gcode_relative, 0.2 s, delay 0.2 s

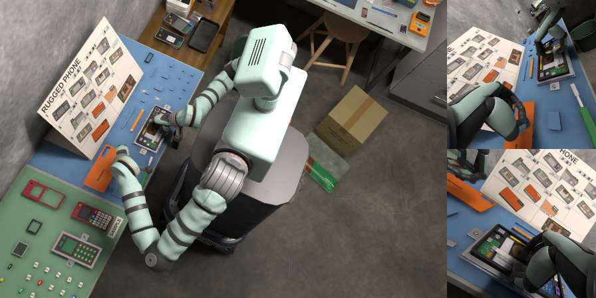R 325 27 818, 5 21 -98, 99 -12 3, 5, tips 14 26 91, 15 52 91, 5 36 62. L 374 198 862, 0 0 -100, -64 77 0, 0, tips 14 -35 88, 16 -43 89, 5 -38 54. Base. Camera 80 625 2297, -1 -40 -92, -91 -38 17

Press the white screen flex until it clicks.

T1 G91 G1 X0.1 Y0.7 Z3.8 A-0.8 B0.0 C6.0 S5.2
T2 M100 (thumb) -1.1 9.4 6.2
T2 M100 (index) -2.0 -8.1 6.2
T2 M100 (middle) 0.0 -0.4 -1.3
